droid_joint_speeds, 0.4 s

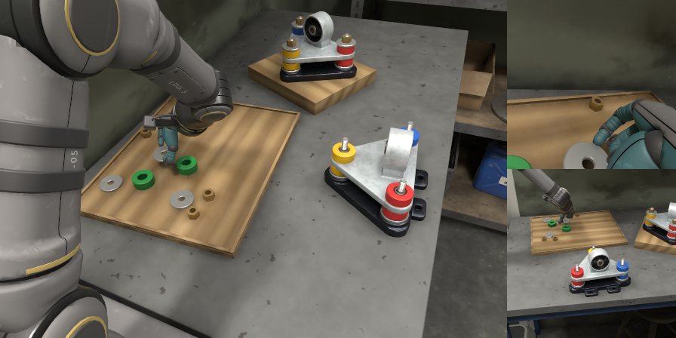R joints -8 29 -2 110 67 44 -82, 459 179 35, -28 29 -91, 72 70 0, 24, tips 13 14 91, 14 64 92, 5 38 53. Torso joints 530. Base. Camera 12 -246 516, 66 34 -67, 41 -91 -6

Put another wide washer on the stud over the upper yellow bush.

[0.34, -0.04, -0.22, -0.15, -0.17, 0.32, 0.06, 0.89, 0.000, 0.000, 0.000, 0.000, 0.000, 0.000, 0.000, 0.000, 0.005, 0.000, 0.000, 0.000, 0.000]
